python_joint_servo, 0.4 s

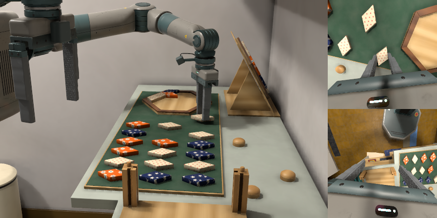R joints 120 46 -91 118 -62 98 -107, 475 -217 263, 0 0 -100, 0 100 0, 128. L joints 103 62 -109 98 -85 82 -108, 591 447 37, 0 0 -100, -62 78 0, 40. Torso joints 590. Base. Camera 940 -812 500, -35 88 -32, 93 37 0
right.servo_j([2.090, 0.809, -1.596, 2.059, -1.087, 1.707, -1.862])
right.gripper.move(0.128)
left.servo_j([1.793, 1.089, -1.902, 1.704, -1.487, 1.425, -1.879])
left.gripper.move(0.040)
torso.move(0.590)
base.move(0.000, 0.000, 0.000)

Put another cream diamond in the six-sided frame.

right.servo_j([2.093, 0.808, -1.595, 2.056, -1.084, 1.710, -1.863])
left.servo_j([1.886, 1.141, -1.935, 1.758, -1.458, 1.471, -1.671])
left.gripper.move(0.030)
torso.move(0.587)
